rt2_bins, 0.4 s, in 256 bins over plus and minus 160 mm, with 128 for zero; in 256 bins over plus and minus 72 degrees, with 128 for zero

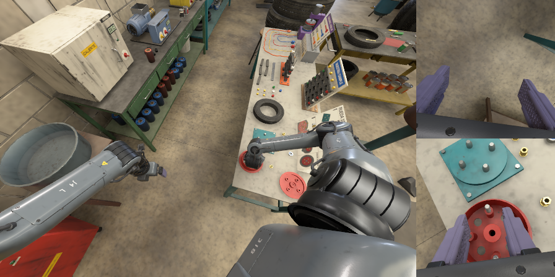R 212 -502 135, 6 -64 -76, -100 -9 0, 46. L 501 16 304, 0 -4 -100, -71 -71 3, 94. Base. Camera 205 -47 962, 33 -34 -88, -72 -69 0

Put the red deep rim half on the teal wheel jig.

0 127 129 88 128 129 128 131 128 128 128 128 128 128 0 128 128 128
